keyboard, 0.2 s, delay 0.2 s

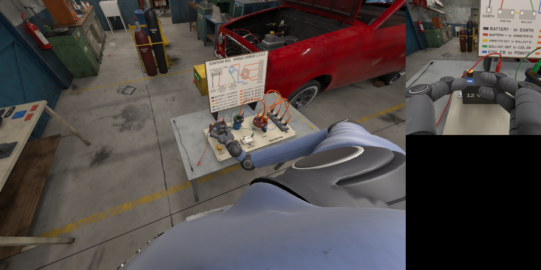R 109 760 649, -31 30 90, 95 2 31, 23, tips 0 -24 159, 15 22 160, -15 22 160. Base. Camera 1722, 0 79 61, 100 0 0

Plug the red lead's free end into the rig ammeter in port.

> a26 f13 s15 k9 e6 j2
